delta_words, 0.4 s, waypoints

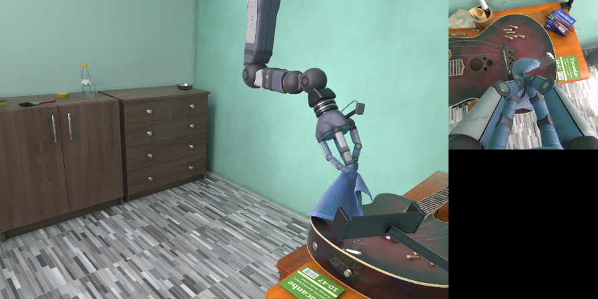R 336 299 797, 34 76 -55, -89 46 8, 0, tips 0 -5 149, 9 1 148, 4 10 148, -8 0 150. Base. Camera 1282, 2 32 95, 100 -5 0

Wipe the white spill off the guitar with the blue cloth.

R left 14 down 20 near 73 cw 7t500534474i456499461m497455462r546500458 B500500500
